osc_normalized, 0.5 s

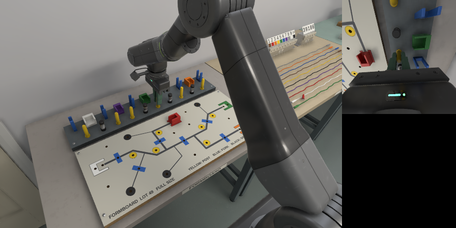R 678 -24 37, 1 0 -100, 100 -1 1, 12. Base. Camera 100 306 591, 60 -41 -69, -55 -83 2

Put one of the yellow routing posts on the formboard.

[-0.225, -0.040, 0.355, 0.000, 0.000, 0.000, 1.00, 0.000, 0.000, 0.000]
